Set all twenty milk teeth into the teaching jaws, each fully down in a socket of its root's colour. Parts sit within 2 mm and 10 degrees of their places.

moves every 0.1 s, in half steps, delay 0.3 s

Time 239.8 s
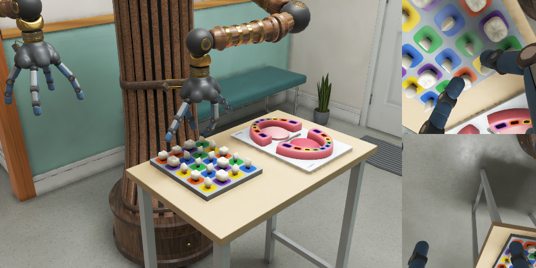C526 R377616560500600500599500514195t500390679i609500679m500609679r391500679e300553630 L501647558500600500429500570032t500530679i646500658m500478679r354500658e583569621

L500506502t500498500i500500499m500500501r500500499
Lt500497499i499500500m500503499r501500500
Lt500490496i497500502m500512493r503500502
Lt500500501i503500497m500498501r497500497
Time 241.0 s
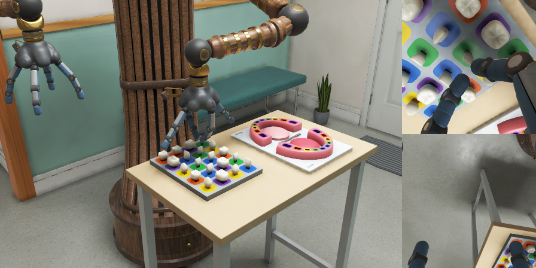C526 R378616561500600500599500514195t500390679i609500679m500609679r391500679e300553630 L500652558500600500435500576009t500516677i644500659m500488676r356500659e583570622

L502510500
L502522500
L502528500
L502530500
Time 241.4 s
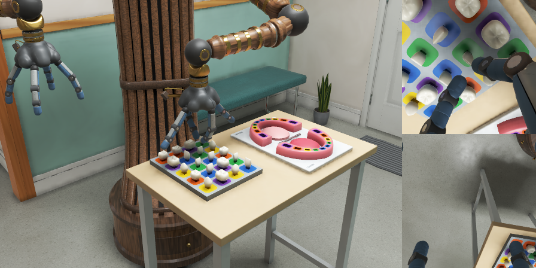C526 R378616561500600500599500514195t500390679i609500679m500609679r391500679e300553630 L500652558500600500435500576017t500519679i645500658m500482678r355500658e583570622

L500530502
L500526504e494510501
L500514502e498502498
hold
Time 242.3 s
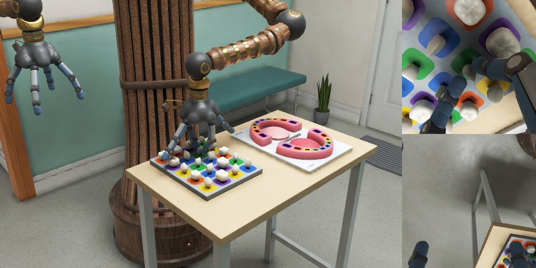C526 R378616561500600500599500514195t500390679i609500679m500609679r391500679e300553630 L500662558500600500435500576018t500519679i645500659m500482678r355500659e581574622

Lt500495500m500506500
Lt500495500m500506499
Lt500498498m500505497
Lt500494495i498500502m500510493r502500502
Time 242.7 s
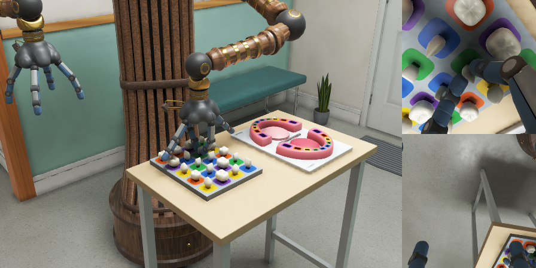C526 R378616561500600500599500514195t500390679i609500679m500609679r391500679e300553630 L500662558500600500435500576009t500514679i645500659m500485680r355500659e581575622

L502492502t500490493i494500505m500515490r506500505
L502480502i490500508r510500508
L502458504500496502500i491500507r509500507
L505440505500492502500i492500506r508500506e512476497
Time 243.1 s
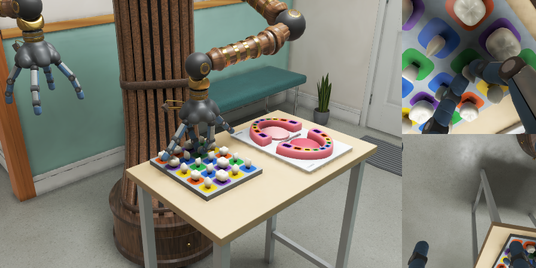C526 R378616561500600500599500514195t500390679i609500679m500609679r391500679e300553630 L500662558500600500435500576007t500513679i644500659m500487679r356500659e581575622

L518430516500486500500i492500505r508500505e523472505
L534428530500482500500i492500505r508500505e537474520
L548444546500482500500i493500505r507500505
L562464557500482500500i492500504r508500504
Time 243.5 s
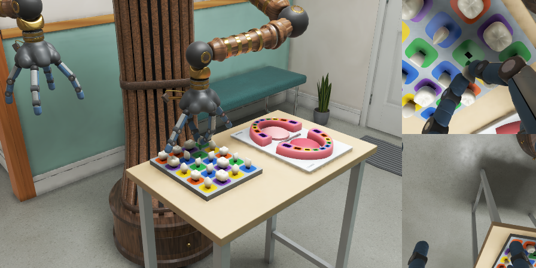C526 R378616561500600500599500514195t500390679i609500679m500609679r391500679e300553630 L502650559500600500430500572006t500513678i632500669m500487678r368500669e585570623

L571480564502482500500i495500503r505500503
L571492566502482500500i499500500r501500500e555500570
L571498566502482500500i498500501r502500501e551500572
L571500566502482500500e548502579
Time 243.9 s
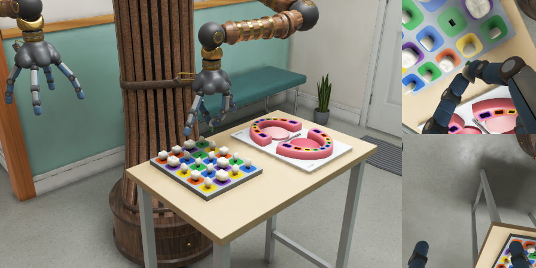C526 R378616561500600500599500514195t500390679i609500679m500609679r391500679e300553630 L514641571500600499421500561006t500513678i622500675m500487678r378500675e597568636

L571500564502482500500e544502581
L571502564502482500500e541500584
L571502566502480500500i498500501r502500501e537500588
L571502564502480500500e533498589
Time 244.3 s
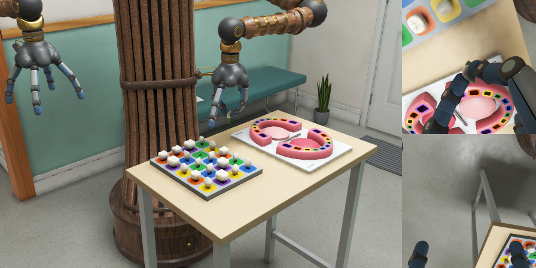C526 R378616561500600500599500514195t500390679i609500679m500609679r391500679e300553630 L529640585500600499413500550006t500513678i621500675m500487678r379500675e608569654

L566504560502482500500
L559508555502482500500
L544512543502484498500
L528514527502488498500
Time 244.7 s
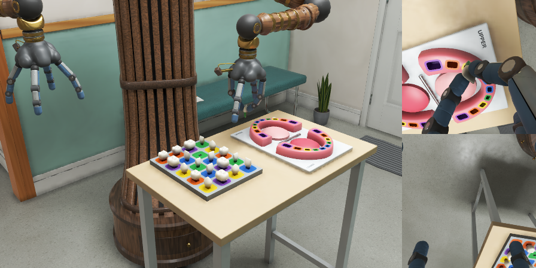C526 R378616561500600500599500514195t500390679i609500679m500609679r391500679e300553630 L543641597499600499407500538006t500513678i620500676m500487678r380500676e615569670

L514510512
L502504504500498500500
L498500502
hold
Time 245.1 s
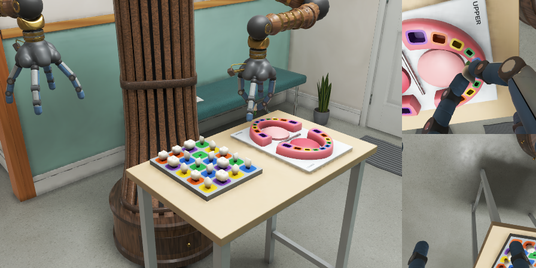C526 R378616561500600500599500514195t500390679i609500679m500609679r391500679e300553630 L552644605500600500404500528006t500513678i619500676m500487678r381500676e618570686

hold
hold
hold
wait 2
L500512502
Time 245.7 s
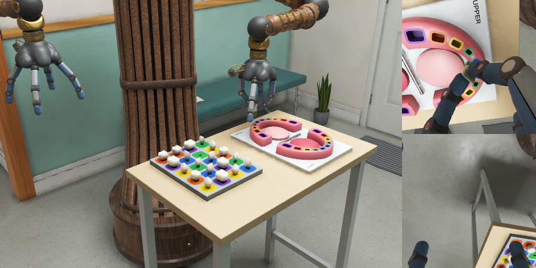C526 R378616561500600500599500514195t500390679i609500679m500609679r391500679e300553630 L551644605500600500404500527006t500513678i619500676m500487678r381500676e618570686

L500526502
L500532502e496508497
L500530502
L500526502
L498526502
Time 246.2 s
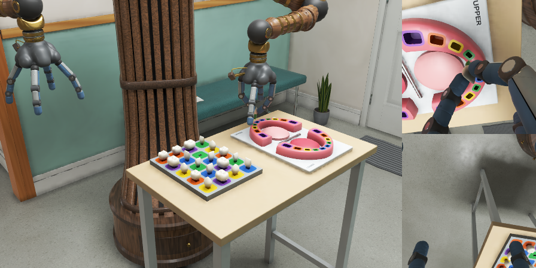C526 R378616561500600500599500514195t500390679i609500679m500609679r391500679e300553630 L552649605500600500404500527006t500513678i619500676m500487678r381500676e617572686

L500524502
L500524502
R500498502 L498526502
L500526502
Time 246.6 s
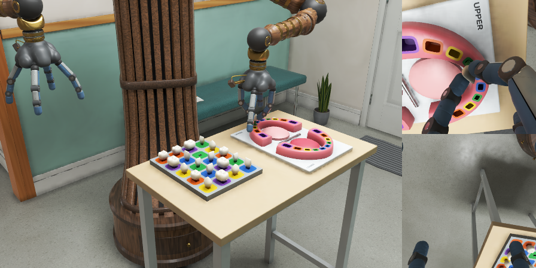C526 R378616561500600500599500514195t500390679i609500679m500609679r391500679e300553630 L551655605500600500404500527006t500513678i619500676m500487678r381500676e616574687

L500516502
hold
hold
L500504502t500495498m500507497
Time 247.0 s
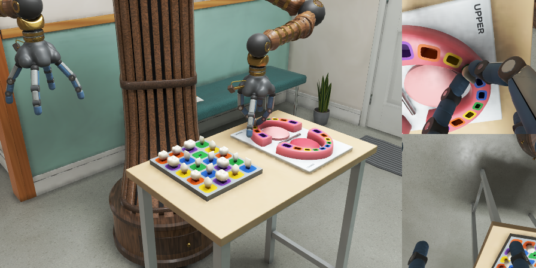C526 R378616561500600500599500514195t500390679i609500679m500609679r391500679e300553630 L551659605500600500404500528006t500513678i619500676m500487678r381500676e615576687

L500500502t500501500m500501500
L500492502m500499500
L500484502t500502499m500499499
L492466497500506500500t500502499m500498499e506482481
L478452489500512500500t500504500i505500497m500496500r495500497e505476461
L450458474500516500500t500510501i515500491m500490501r485500491e493486430
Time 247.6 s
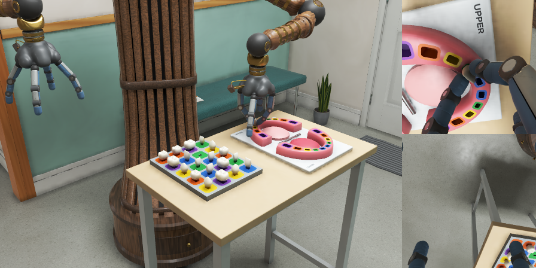C526 R378616561500600500599500514195t500390679i609500679m500609679r391500679e300553630 L551658605500600500404500528009t500514679i619500676m500486679r381500676e615576687

L424472457500520500500t500512501i517500490m500487501r483500490e478498404
L413484448500520500500i516500489r484500489e466506391
L411492449500520500500i512500491r488500491e458508392
L411496451500522500500t500502500i509500492r491500492e453510397
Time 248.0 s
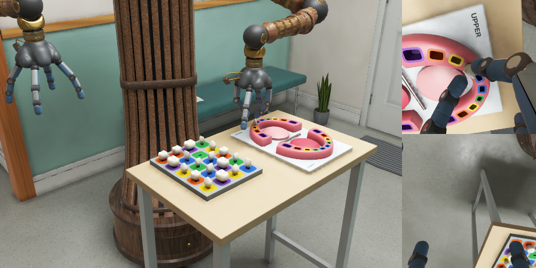C526 R378616561500600500599500514195t500390679i609500679m500609679r391500679e300553630 L544649601500600500407500537022t500521678i628500671m500480678r372500671e614572673

L413498452498522500500i506500495r494500495e447506402
L413500450498520500500r497500497e444506406
L413500450498520502500i505500496r495500496e438502409
L411500451498520502500i502500498r497500497
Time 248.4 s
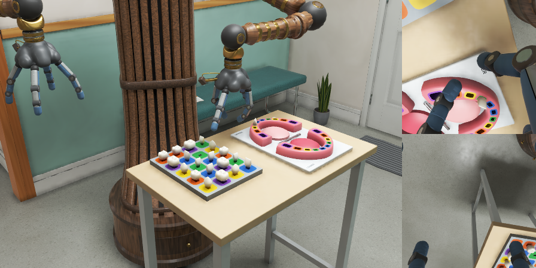C526 R378616561500600500599500514195t500390679i609500679m500609679r391500679e300553630 L524648588500600501414500551037t500528679i643500660m500472679r357500661e604574650

L415502450498522500500
L422508455498522500500i502500498
L435516462498520502500e445498444
L457520475498516502500
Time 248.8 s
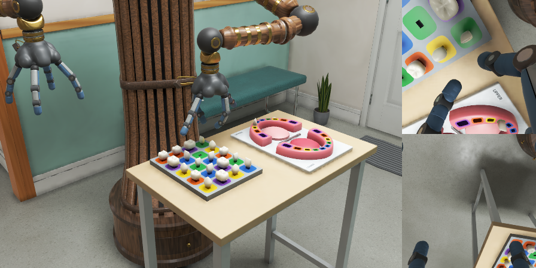C526 R378616561500600500599500514195t500390679i609500679m500609679r391500679e300553630 L504648577500600501423500564038t500529679i644500659m500471679r354500658e590574631

L478520487498514500500
L494514497
L500504502498502502500
hold
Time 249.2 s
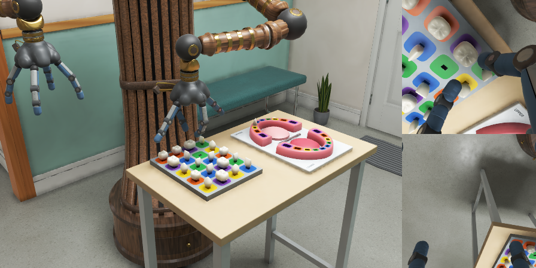C526 R377616561500600500599500514195t500390679i609500679m500609679r391500679e300553630 L491652569500600501433499575038t500529679i644500660m500471679r354500657e580574622

hold
L504518500498500500500
L504536500
L502538502
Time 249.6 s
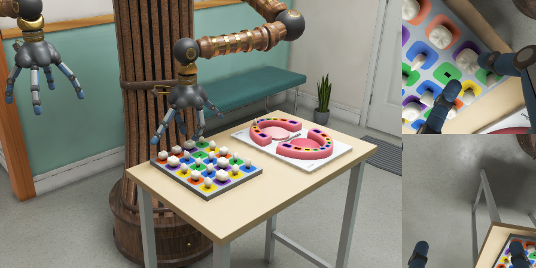C526 R378616561500600500599500514195t500390679i609500679m500609679r391500679e300553630 L491653569500600501435500576038t500529679i644500660m500471679r354500657e580575622

L502528504
L502514504
hold
hold
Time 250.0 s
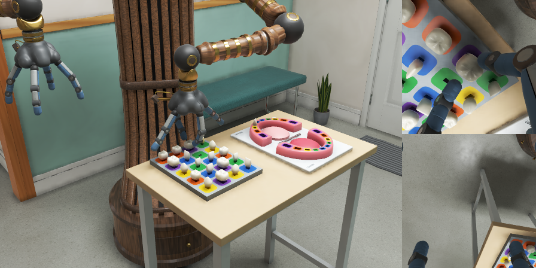C526 R378616561500600500599500514195t500390679i609500679m500609679r391500679e300553630 L491660568500600500435500576038t500529679i644500660m500471679r354500657e579579624

L502500502t500497500i502500498m500503500
L502502502t500495500m500505500
Lt500495500m500505500
L500500502t500495500m500505500
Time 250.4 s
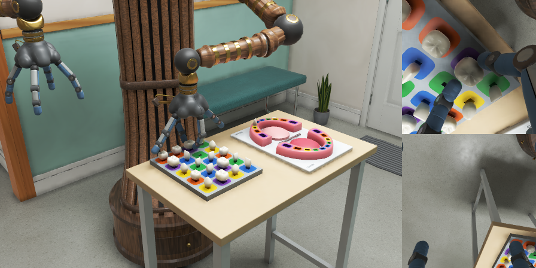C526 R378616561500600500599500514195t500390679i609500679m500609679r391500679e300553630 L491661569500600500435500576037t500528679i644500660m500472679r354500657e579579624

Lt500501500m500506500
L502498502t500497499m500504498r501500501
L502490502t500492495i500500499m500512493r505500504e499490492
L500478502500502500500t500485492i496500503m500517489r507500506
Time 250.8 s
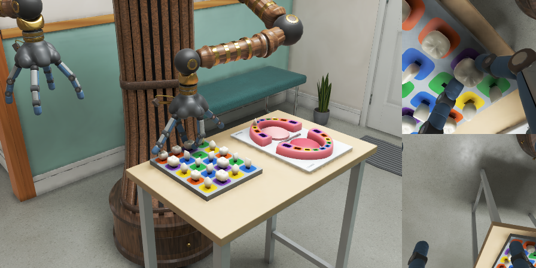C526 R378616561500600500599500514195t500390679i609500679m500609679r391500679e300553630 L491662569500600500435500576029t500524679i643500660m500476680r354500657e579579624

L502456502500510500500t500485492i493500506m500519489r508500506
L507438505500518500500i494500505r508500506
L526428513500524500500i495500503r508500506e528452497
L547428520500530500500i495500503r508500505
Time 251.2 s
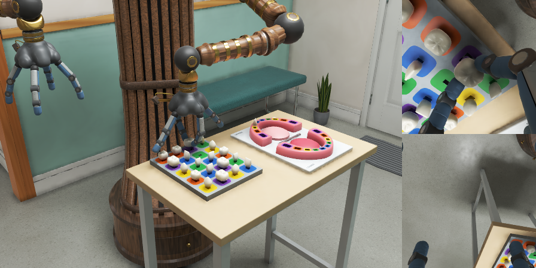C526 R378616561500600500599500514195t500390679i609500679m500609679r391500679e300553630 L491659569500600500436500577026t500523678i637500665m500478678r359500662e580577623

L568444528500532500500r508500505
L583466536502532500500r508500505e567464548
L592484539502532500500i504500497r508500505e568466558
L592494539502532500500i505500497r509500505e565470564
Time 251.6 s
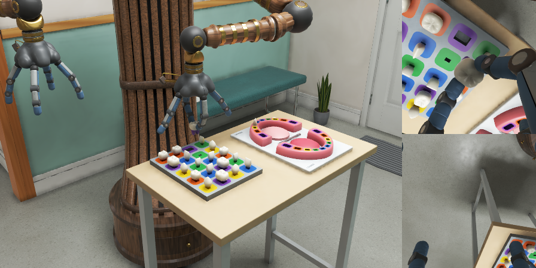C526 R378616561500600500599500514195t500390679i609500679m500609679r391500679e300553630 L498644571500600499453501588026t500523678i626500673m500478678r369500669e587568624

L592498539502532500500r509500504e559474567
L592500539502532500500e555472570
L592500539500532500500r504500502e551470572
L590500539500532500500e547466573
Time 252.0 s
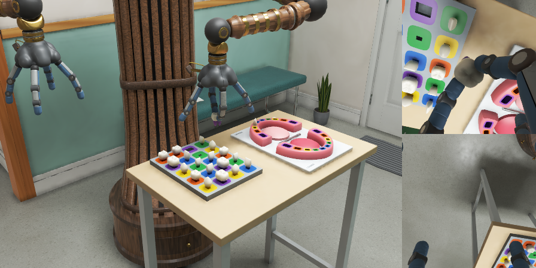C526 R378616561500600500599500514195t500390679i609500679m500609679r391500679e300553630 L520640581500600499480501598026t500523678i627500673m500478678r380500675e605559641

L592500539502532500500
L590498539502532500500
L591498537500532498500
L589500537500532498500e529464571
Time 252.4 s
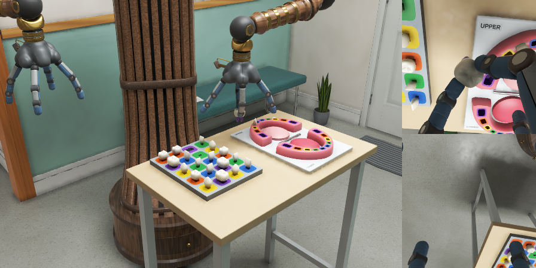C526 R378616561500600500599500514195t500390679i609500679m500609679r391500679e300553630 L540641589499600500505500600026t500523678i629500671m500478678r384500677e616552659

L590498539500532500500e525460571
L590498539502532500500e521464570
L590500539502530498500e516466566
L589500537500530498500e512466563
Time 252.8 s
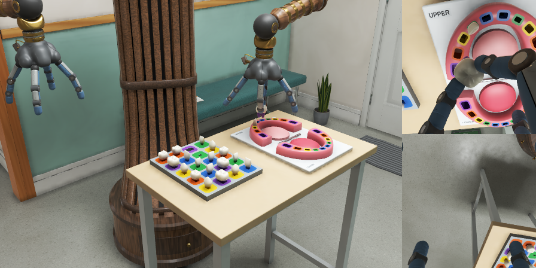C526 R378616561500600500599500514195t500390679i609500679m500609679r391500679e300553630 L560641597499600500530501595026t500523678i629500671m500478678r384500677e623544677

L583504536500532500500e510472561
L572506531500532500500e506478550
L553510524500528498500e504484532
L534512516500520498500
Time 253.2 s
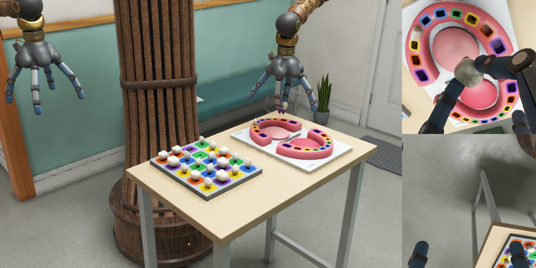C526 R378616561500600500599500514195t500390679i609500679m500609679r391500679e300553630 L580641606500600500552500585026t500523678i629500671m500478678r384500677e626537693

L513508508500512500500
hold
hold
hold
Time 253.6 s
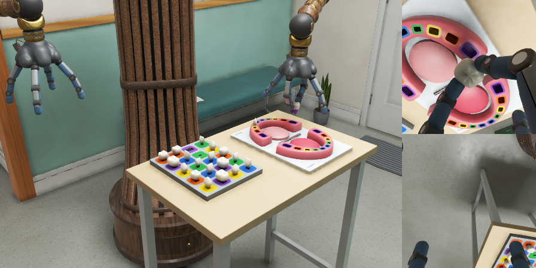C526 R378616561500600500599500514195t500390679i609500679m500609679r391500679e300553630 L588644609500600500565501576026t500523678i629500671m500478678r384500677e627535699

hold
hold
hold
L498498500
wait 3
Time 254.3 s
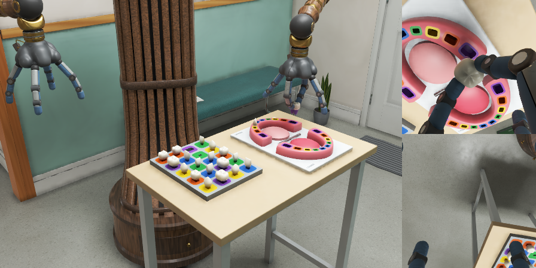C526 R378616561500600500599500514195t500390679i609500679m500609679r391500679e300553630 L588644609500600500565500576026t500523678i629500671m500478678r384500677e627535698

L500510502
L500522502500498500500
L500528500
L502530500
